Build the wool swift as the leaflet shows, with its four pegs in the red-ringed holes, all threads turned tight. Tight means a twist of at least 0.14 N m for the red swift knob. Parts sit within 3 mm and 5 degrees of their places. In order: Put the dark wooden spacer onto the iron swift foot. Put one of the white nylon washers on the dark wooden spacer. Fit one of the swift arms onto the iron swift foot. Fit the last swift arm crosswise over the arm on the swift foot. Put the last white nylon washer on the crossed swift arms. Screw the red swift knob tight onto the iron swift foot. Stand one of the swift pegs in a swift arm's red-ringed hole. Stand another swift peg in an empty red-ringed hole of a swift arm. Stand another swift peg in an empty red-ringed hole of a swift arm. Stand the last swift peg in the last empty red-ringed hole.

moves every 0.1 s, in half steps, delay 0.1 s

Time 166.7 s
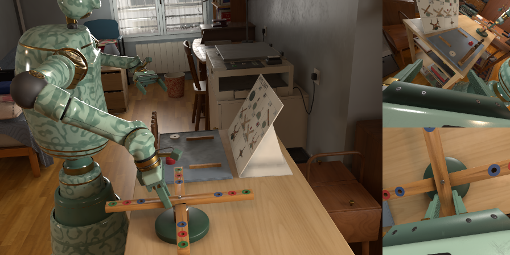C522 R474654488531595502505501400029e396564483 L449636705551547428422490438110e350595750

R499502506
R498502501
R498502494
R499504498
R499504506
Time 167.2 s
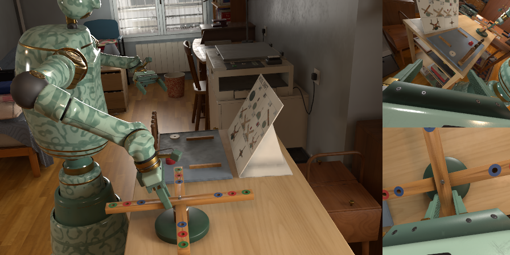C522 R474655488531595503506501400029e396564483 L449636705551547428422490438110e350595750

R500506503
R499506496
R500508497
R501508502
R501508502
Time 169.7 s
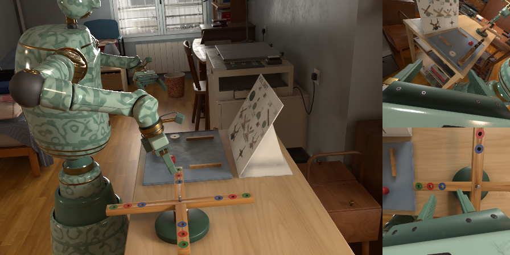C522 R477639518530595511532501405051e398564483 L449636705551547428422490438110e350595750

R508512611502470499500
R506512609503470500504
R505510610503470500500
R505510610502470499500
R502512610500470497500
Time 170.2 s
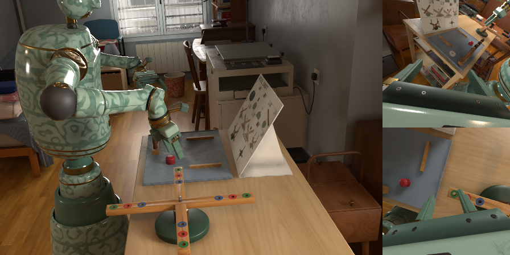C522 R479642545526595519555502417055e411573485 L449636705551547428422490438110e350595750

R502512610500470497504
R500512611502470499500e580546541
R499510610502470499500
R496510609502470499500
R494512609502470499500
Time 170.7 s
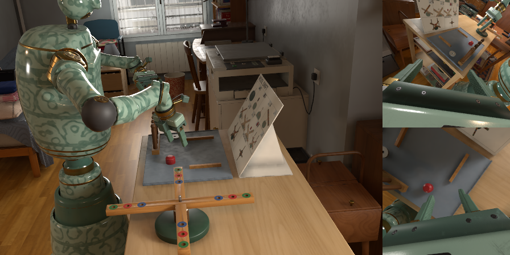C522 R479646574521594526576501435059e432586495 L449636705551547428422490438110e350595750

R494512609502470499500
R494512609502470499500
R490512611502470499500
R488512608502470499500
R486510609502470499500
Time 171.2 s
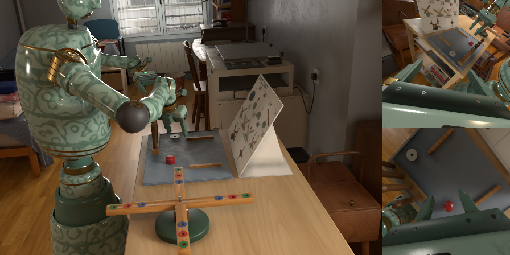C522 R477650607512594532592501462059e454599519 L449636705551547428422490438110e350595750

R485510608502470499500
R485512608502470499500
R488512605502470499500
R487512607502470499500
R487512604503472498500
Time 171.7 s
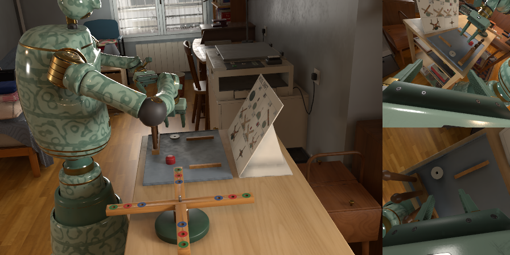C522 R474653634504594535599501486059e462603540 L449636705551547428422490438110e350595750

R490522589503476498500
R492532565502482499500
R494532535502490499500
R499526511
R500514500
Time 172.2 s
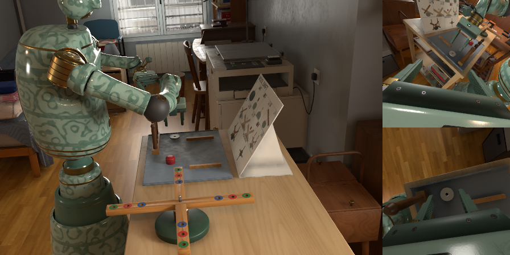C522 R472661652499593536600500504059e463608561 L449636705551547428422490438110e350595750

hold
R502500499
hold
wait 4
R497514500
R496532501
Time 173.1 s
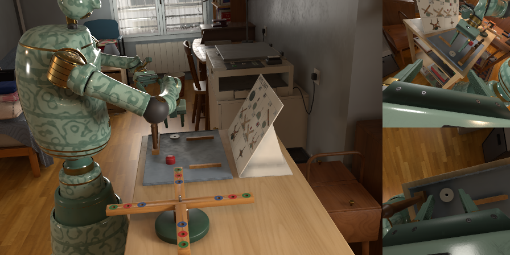C522 R472662652499593536600499503059e462609560 L449636705551547428422490438110e350595750

R496546501
R496550501
R497540500500500500500
R499524498
R499510498
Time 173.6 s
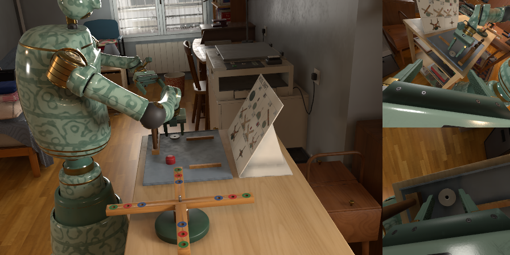C522 R471672652499593536600500503059e459614561 L449636705551547428422490438110e350595750

hold
hold
R500500500500500500460
R500500500500500500460
R500500500500500500460
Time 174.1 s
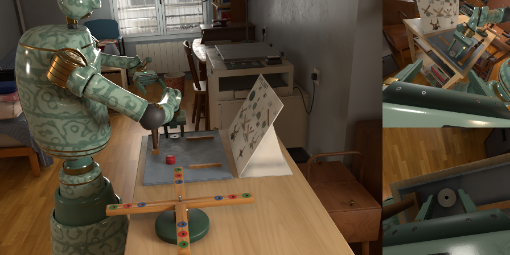C522 R471674652499593536600500503043e459615561 L449636705551547428422490438110e350595750

R500500500500500500490
R500492497500500500490
R500476497500502500490
R508466478500510500500
R519466447500522500500
R531470423500530500500
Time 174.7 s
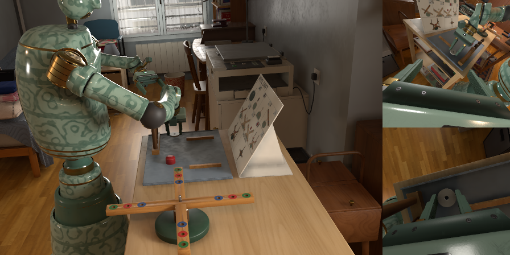C522 R472669648501593536600500498043e460612555 L449636705551547428422490438110e350595750

R535476412500534500500
R536482409500536500500e487490419
R536484409498538501500
R536484406498538501500
R536484406500536500500
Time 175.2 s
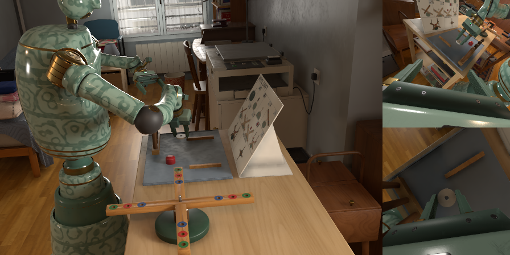C522 R481663627511593534595500469043e458609538 L449636705551547428422490438110e350595750

R536484406500536500500
R533484406500538500500
R532482407500538500500
R527482405498538501500
R523484406498536501500
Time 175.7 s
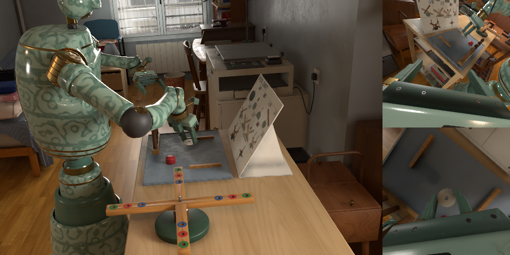C522 R491658599524593528576500435043e450601515 L449636705551547428422490438110e350595750

R520484406500536500500
R516484404500538500500
R513484403500538500500
R510484406500536500500
R506484404498536501500
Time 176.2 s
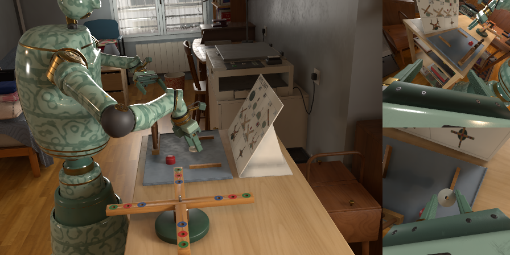C522 R495654575531593519552501415043e441595503 L449636705551547428422490438110e350595750

R502484402498536501500
R498482403500538500500
R494482401500538500500
R491484401497536500500
R488484400498536501500
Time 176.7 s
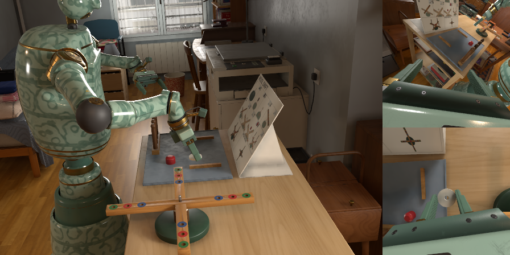C522 R495649546536593506516500401043e425584490 L449636705551547428422490438110e350595750

R485484400500538500500
R481484398500538500500
R480482399500536500500
R480482399498536501500
R478484400498538501500
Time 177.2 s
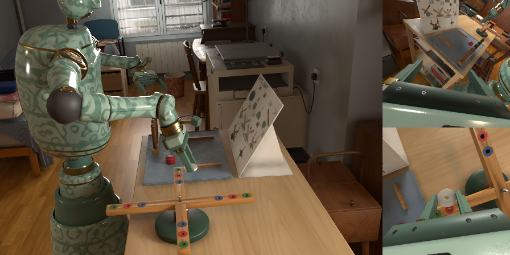C522 R491645521536593495485501401043e413575485 L449636705551547428422490438110e350595750

R478484400500538500500
R480482399500538500500
R480490406498534501500
R484506424498528501500
R488520449499520498500
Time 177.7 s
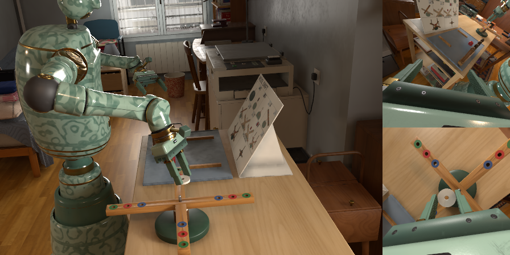C522 R485641495532593483453500412043e403566483 L449636705551547428422490438110e350595750

R493524475499510498500
R497518492
R500508500
hold
hold
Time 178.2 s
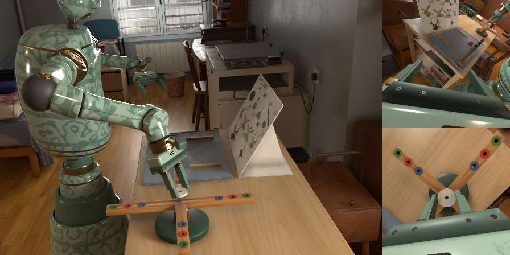C522 R483646488530593480445500417043e402566483 L449636705551547428422490438110e350595750

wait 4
R498504501501500502500
R497510500
R497512500
R500510500
R500510500
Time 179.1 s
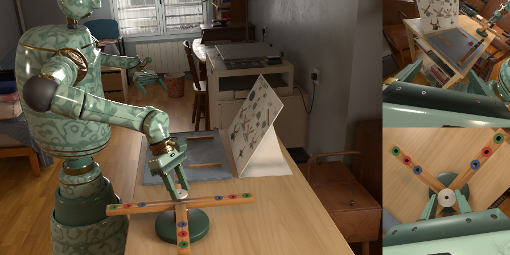C522 R483647488530593480445500417043e403566483 L449636705551547428422490438110e350595750

R500510500
R498506501
hold
hold
hold
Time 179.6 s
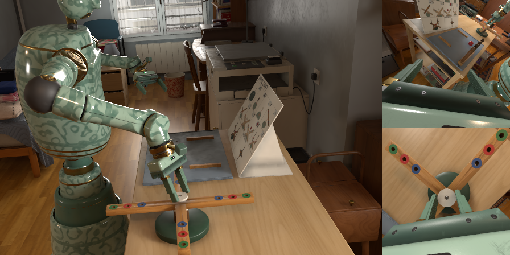C522 R483649488530593480445500417043e403567483 L449636705551547428422490438110e350595750

R499508498
R500516497
R500518500
R500512500
R500506500
hold
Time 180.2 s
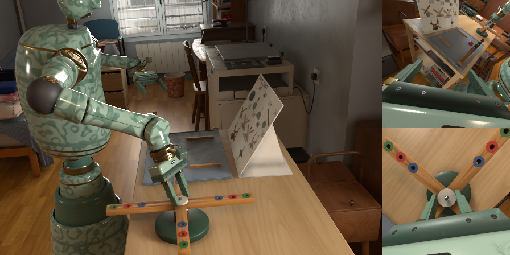C522 R483652488530593480445500417043e404568483 L449636705551547428422490438110e350595750

hold
R500504500500500500516
hold
hold
hold
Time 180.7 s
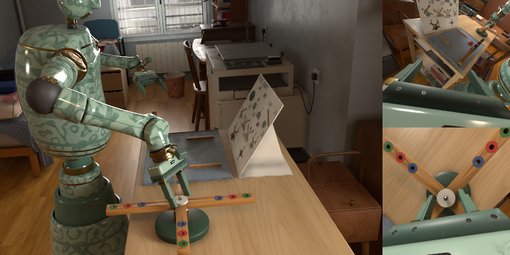C522 R483652488530593480445500417058e404568483 L449636705551547428422490438110e350595750

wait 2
R501488502
R499472508500498503500
R494464541501490504500
R488470575501480507497
R485480598500472510500
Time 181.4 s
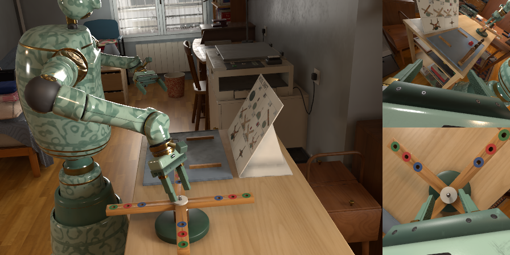C522 R482647494529594482449499414059e404567483 L449636705551547428422490438110e350595750

R485488608501470512500
R485492611503470513500
R484494609503470513500
R484498609501470512500
R484502609501470512500
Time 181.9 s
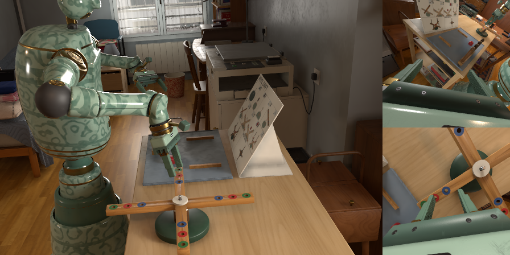C522 R479645520523597489472496404056e410572484 L449636705551547428422490438110e350595750

R485506611501470512500e564546524
R484510609501470512500e570542532
R482516608501470512500
R483522605501470512500
R484526604501472512500
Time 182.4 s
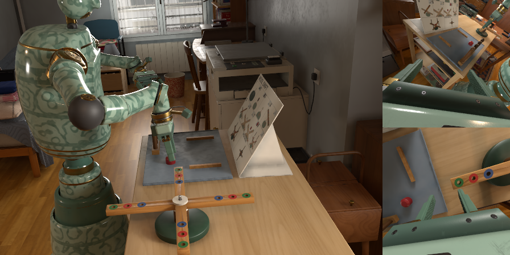C522 R474648552514599496504495400056e431587495 L449636705551547428422490438110e350595750

R484528604501472512500
R483530605501472512500
R485530601500472510500
R486526589502474509500
R488522575503478508500
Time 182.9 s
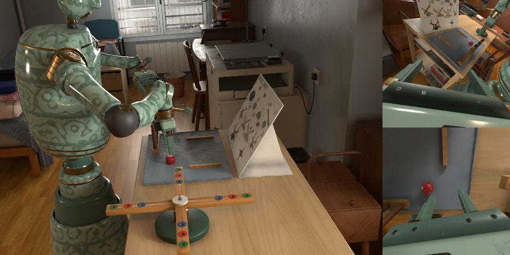C522 R471655577505600498527497404056e446598510 L449636705551547428422490438110e350595750

R491514553502486506500
R492510532500492503500
R495504514500496500500
R500500503
hold
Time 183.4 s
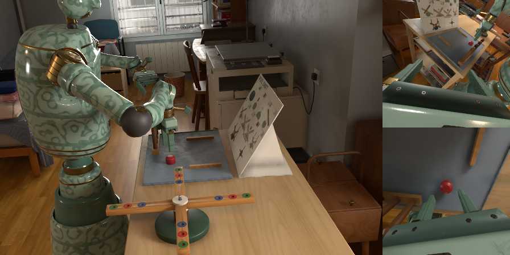C522 R469659590500600499539499408056e452603520 L449636705551547428422490438110e350595750

hold
hold
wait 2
R500516500501500502500
R502536499
R503552500
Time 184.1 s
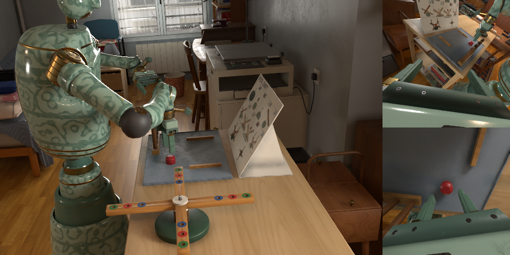C522 R469663590500600500539500408056e451605520 L449636705551547428422490438110e350595750

R503556500
R502544499
R499526498
R499512498
hold
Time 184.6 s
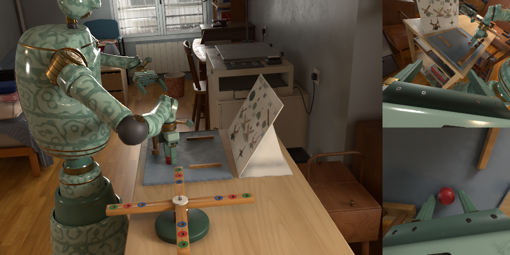C522 R469673590500600500539500408056e448610521 L449636705551547428422490438110e350595750

hold
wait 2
R500498500502500499460
R500500500502500499460
R498500501500500500461
hold
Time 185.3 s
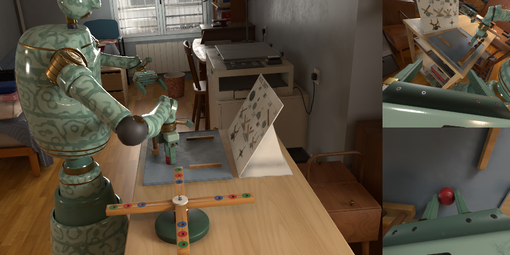C522 R469673590500600501539500408037e448610521 L449636705551547428422490438110e350595750

R500498500
R500484500500502500500
R501464494500504500500
R509442475500506500500
R517430454500508500500
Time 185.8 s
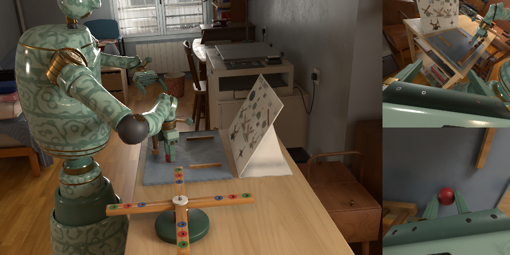C522 R469669590500600500538500408037e449608520 L449636705551547428422490438110e350595750

R526438429500508503500
R534454413500508503500
R537460405500508500500
R539460404499508498500
R537462405498508501500
